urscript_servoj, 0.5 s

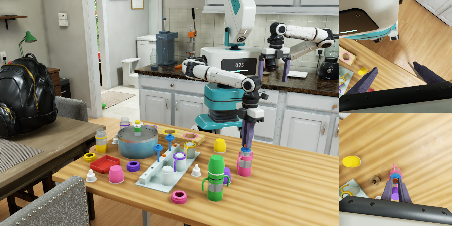R joints 100 17 -104 52 -76 87 -68, 611 -163 140, 0 0 -100, 98 20 0, 16. L joints 127 40 -84 122 -49 98 -92, 276 129 316, 0 0 -100, 0 100 0, 128. Torso joints 399. Base. Camera 1735 -760 715, -92 22 -33, 23 97 0
servoj([1.7380, 0.2914, -1.8144, 0.9009, -1.3286, 1.5181, -1.1844]) # right
rq_move(223) # right
servoj([2.2211, 0.6896, -1.4609, 2.1338, -0.8574, 1.7183, -1.6126]) # left
rq_move(0) # left
set_torso([0.399])
set_base([0.000, 0.000, 0.0000])

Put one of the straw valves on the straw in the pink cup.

servoj([1.7368, 0.2920, -1.8148, 0.9023, -1.3290, 1.5165, -1.1837]) # right
rq_move(193) # right
